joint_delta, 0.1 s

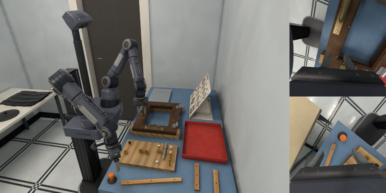R joints 63 22 30 112 -41 44 -48, 333 -440 151, 0 0 -100, -65 76 0, 92. L joints -17 35 4 125 -40 34 -19, 343 97 142, 0 0 -100, 97 24 0, 39. Torso joints 592. Base. Camera 705 -1111 907, -24 86 -45, 97 24 -5

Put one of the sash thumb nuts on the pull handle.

R501500500500501500499500 L427560507431536526595500 B500500500
